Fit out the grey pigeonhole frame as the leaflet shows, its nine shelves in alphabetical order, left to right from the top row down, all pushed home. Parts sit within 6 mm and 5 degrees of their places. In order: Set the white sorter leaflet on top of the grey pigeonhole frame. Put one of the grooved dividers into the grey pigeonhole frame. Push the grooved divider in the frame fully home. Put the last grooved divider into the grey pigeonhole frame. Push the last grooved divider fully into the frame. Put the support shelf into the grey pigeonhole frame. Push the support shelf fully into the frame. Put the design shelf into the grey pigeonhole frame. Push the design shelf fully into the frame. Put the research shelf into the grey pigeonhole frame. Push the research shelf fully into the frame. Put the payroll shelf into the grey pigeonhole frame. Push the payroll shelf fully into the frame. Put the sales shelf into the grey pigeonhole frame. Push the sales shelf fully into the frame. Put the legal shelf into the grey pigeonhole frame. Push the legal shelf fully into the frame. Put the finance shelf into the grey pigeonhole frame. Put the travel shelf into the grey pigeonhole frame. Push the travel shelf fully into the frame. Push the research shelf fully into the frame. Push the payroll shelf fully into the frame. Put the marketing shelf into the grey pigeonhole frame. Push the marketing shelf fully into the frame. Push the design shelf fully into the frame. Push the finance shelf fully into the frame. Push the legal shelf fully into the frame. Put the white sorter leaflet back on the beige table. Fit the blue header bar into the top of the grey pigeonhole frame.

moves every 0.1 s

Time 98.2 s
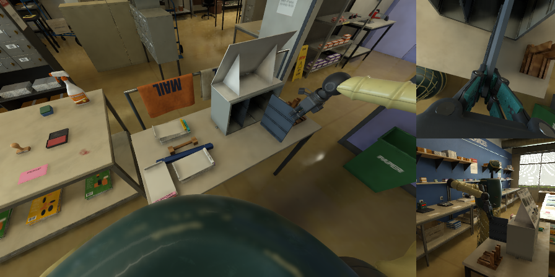C551 R620632393485595528588500547008e677547271 E508551

R488505511501500500500
R493500509
R496498505
R497498503
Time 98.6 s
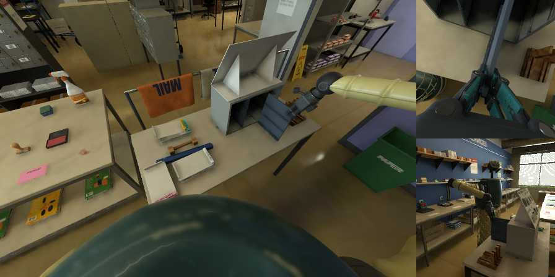C551 R617633397485595528588500547008e674546276 E508551

hold
R499499500501500501500
hold
hold
